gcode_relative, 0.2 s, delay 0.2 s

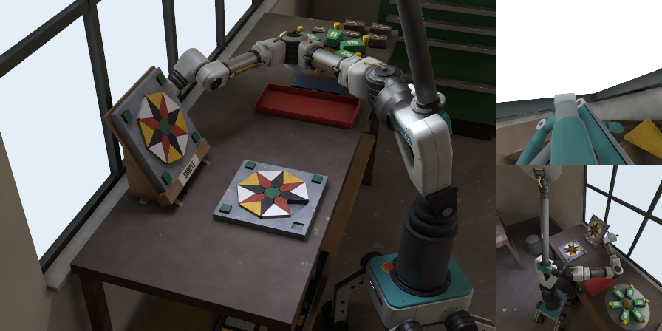R 879 -340 882, 80 31 -52, -59 16 -80, 98, tips 0 79 156, -38 -32 86, 32 -18 52. Base. Camera 854 1289 1974, -17 -77 -61, -98 22 -1

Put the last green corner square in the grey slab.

G91 G1 X0.1 Y3.8 Z-4.4 A3.8 B2.0 C-1.0 S81.9
M100 (thumb) 0.0 -2.8 0.8
M100 (index) 4.0 0.0 4.0
